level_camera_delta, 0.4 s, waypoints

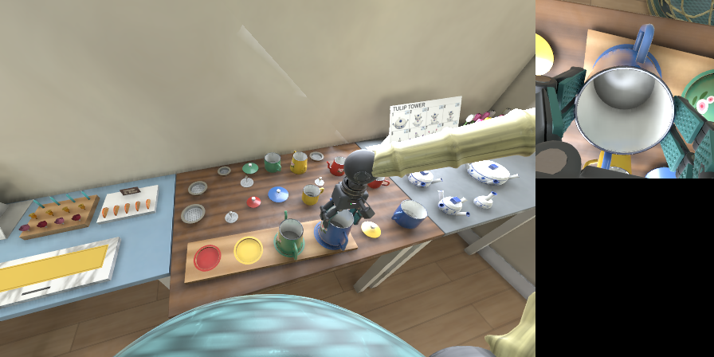R 236 567 374, 0 100 0, -99 0 -12, 89. Base. Camera 1489, 0 71 70, 100 0 0

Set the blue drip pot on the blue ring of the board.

R497501496499492500490 B500500500
